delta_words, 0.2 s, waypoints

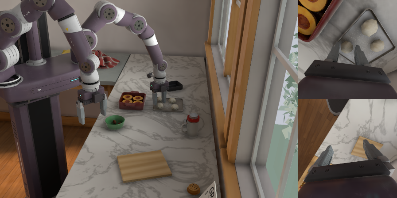R -217 634 1133, 0 100 0, 72 0 69, 94. L 69 816 1635, 1 100 1, 88 -1 47, 47. Base. Camera 854, 1 44 90, 100 -1 0

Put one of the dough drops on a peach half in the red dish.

R right 0 L down 5 near 1 B500500500
